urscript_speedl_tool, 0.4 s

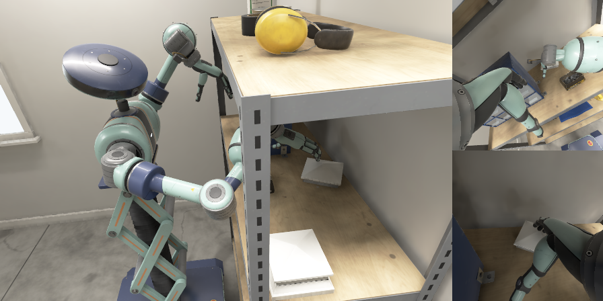R 219 551 873, 17 92 36, 91 0 -41, 96, tips 15 -36 106, 21 130 107, 4 130 108, -13 130 104. L -69 338 943, 0 100 0, -100 0 -9, 96, tips 15 12 123, 21 -106 124, 4 -106 125, -13 -107 122. Camera 1721, -4 51 86, 100 8 0

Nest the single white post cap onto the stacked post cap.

speedl(in_tool([-0.002, 0.079, -0.017, 0.01, 0.00, -0.02]), a=5) # right
rq_move(0) # right
set_thumb([0.000, 0.000, 0.000]) # right
set_index([0.000, 0.000, 0.000]) # right
set_middle([0.000, 0.000, 0.000]) # right
set_ring([0.000, 0.000, 0.000]) # right
speedl(in_tool([0.000, 0.000, 0.000, 0.00, 0.00, 0.00]), a=5) # left
rq_move(0) # left
set_thumb([0.000, 0.000, 0.000]) # left
set_index([0.000, 0.000, 0.000]) # left
set_middle([0.000, 0.000, 0.000]) # left
set_ring([0.000, 0.000, 0.000]) # left
